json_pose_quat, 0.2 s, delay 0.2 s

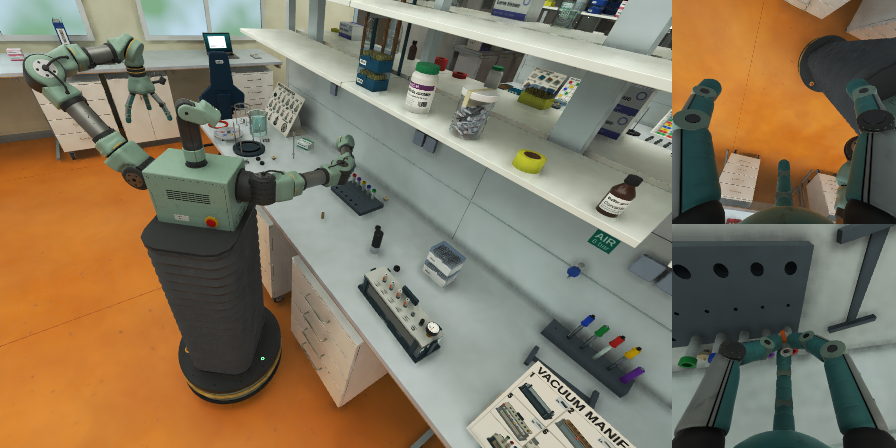R 663 -522 1018, 35 -16 -92, 93 20 32, 7, tips 0 -11 145, 11 6 146, -9 5 144. L 320 321 1365, 0 0 -100, 0 -100 0, 142, tips 0 82 147, 71 -41 147, -71 -41 147. Base. Camera -843 -486 1903, 77 0 -64, 9 -99 11
{"right": {"position": [0.663, -0.522, 1.018], "rotation": [0.190, 0.630, 0.751, 0.050], "gripper": 0.007, "thumb": [0.000, -0.011, 0.145], "index": [0.011, 0.006, 0.146], "middle": [-0.009, 0.005, 0.144]}, "left": {"position": [0.320, 0.321, 1.365], "rotation": [0.001, 1.000, 0.001, -0.001], "gripper": 0.142, "thumb": [0.000, 0.082, 0.147], "index": [0.071, -0.041, 0.147], "middle": [-0.071, -0.041, 0.147]}, "base": [0.000, 0.000, 0.000]}

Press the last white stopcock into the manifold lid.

{"right": {"position": [0.550, -0.560, 1.036], "rotation": [0.176, 0.636, 0.750, 0.048], "gripper": 0.017, "thumb": [0.000, 0.011, 0.131], "index": [-0.019, -0.011, 0.122], "middle": [0.016, -0.008, 0.125]}, "left": {"position": [0.319, 0.320, 1.366]}}
